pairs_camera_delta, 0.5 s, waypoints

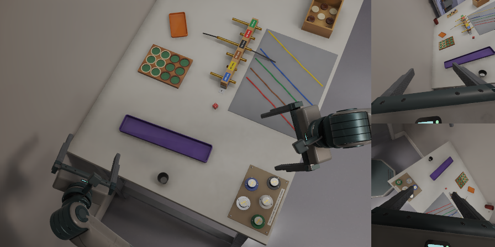R 228 46 1104, -41 14 90, -25 -97 3, 128. L -254 71 1177, 2 -57 82, 88 40 26, 128. Base. Camera 1406, -3 -37 -93

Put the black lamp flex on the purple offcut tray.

R: position x=-1 y=+0 z=+0 rotation rx=+0.1 ry=+0.0 rz=+0.0 | L: position x=-1 y=+1 z=+0 | base forward=-34 left=-122 turn_left=+12.3
